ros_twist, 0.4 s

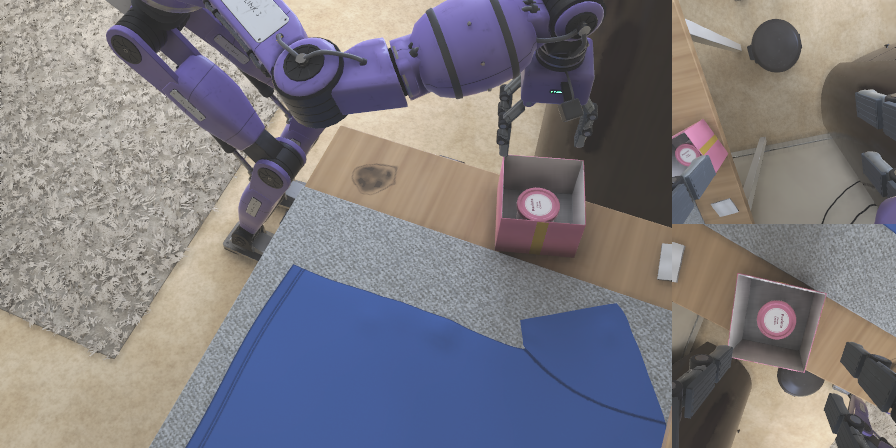R 701 -233 210, 1 1 -100, -96 -28 -1, 97. L 614 54 327, 0 0 -100, 0 100 0, 128. Camera 796 -1045 1141, -28 49 -83, 91 42 -6

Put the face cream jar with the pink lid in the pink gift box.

right_twist: {linear: {x: -0.015, y: 0.005, z: 0.026}, angular: {x: 0.00, y: 0.00, z: 0.00}}
right_gripper: {position: 0.100}
left_twist: {linear: {x: 0.000, y: 0.000, z: 0.000}, angular: {x: 0.00, y: 0.00, z: 0.00}}
left_gripper: {position: 0.128}
